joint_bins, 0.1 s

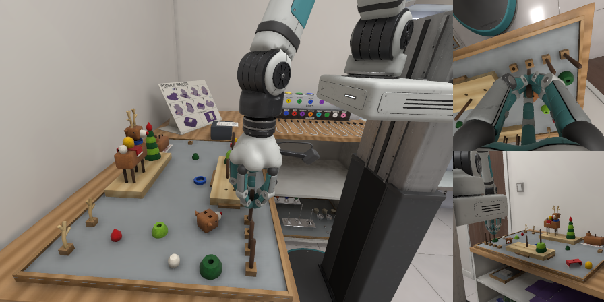R joints -41 37 117 0 25 22, 403 302 982, 1 0 -100, 94 33 1, 4, tips 0 -9 147, 10 -3 147, 7 9 147, -6 8 147, -9 -2 148. Torso joints 860. Base. Camera 444 677 1249, 4 -92 -39, -100 -6 3

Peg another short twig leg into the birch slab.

136 120 136 128 128 127 0 128 128 128 128 128 128 128 129 129 128 128 128 128 128 128 128 128 128 128
